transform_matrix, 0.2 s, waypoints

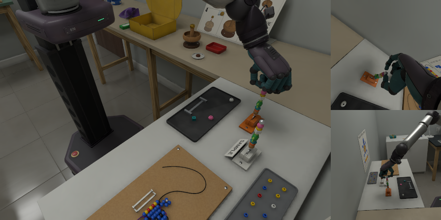R 776 147 136, 0 0 -100, 99 -15 0, 6, tips 16 32 106, 22 61 107, 6 44 70, -10 41 62, -21 40 56. Camera 842 -355 477, -48 55 -68, 78 63 -4
matrix: 0.145 0.989 -0.002 0.776 0.989 -0.145 0.004 0.147 0.004 -0.003 -1.000 0.136; gripper: 0.006; thumb: 0.016 0.032 0.106; index: 0.022 0.061 0.107; middle: 0.006 0.044 0.070; ring: -0.010 0.041 0.062; little: -0.021 0.040 0.056

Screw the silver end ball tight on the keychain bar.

matrix: 0.146 0.989 -0.002 0.776 0.989 -0.146 0.003 0.146 0.003 -0.003 -1.000 0.136; gripper: 0.002; thumb: 0.008 0.035 0.106; index: 0.028 0.057 0.108
